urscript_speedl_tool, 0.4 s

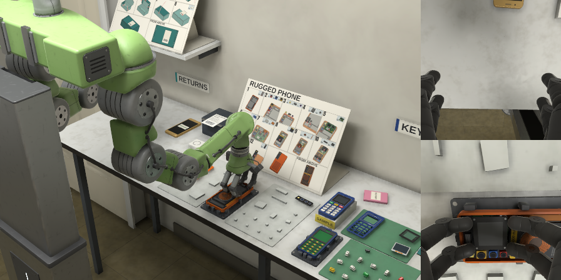R 65 1060 1474, 0 100 0, -65 0 -76, 39, tips 18 -28 130, 18 27 130, -18 26 130, -18 -28 130. L -316 913 1818, 0 100 0, 75 0 -66, 126, tips 18 74 147, 18 -74 147, -18 -74 147, -18 74 147. Base. Camera 1077, -2 50 86, 100 3 0

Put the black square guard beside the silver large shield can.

speedl(in_tool([0.001, 0.000, -0.016, 0.00, 0.00, 0.00]), a=5) # right
rq_move(177) # right
set_thumb([0.000, 0.006, -0.001]) # right
set_index([0.000, -0.004, 0.000]) # right
set_middle([0.000, -0.005, 0.000]) # right
set_ring([0.000, 0.007, 0.000]) # right
speedl(in_tool([0.000, 0.000, 0.000, 0.00, 0.00, 0.00]), a=5) # left
rq_move(0) # left
set_thumb([0.000, 0.000, 0.000]) # left
set_index([0.000, 0.000, 0.000]) # left
set_middle([0.000, 0.000, 0.000]) # left
set_ring([0.000, 0.000, 0.000]) # left
set_base([0.000, 0.000, 0.000])
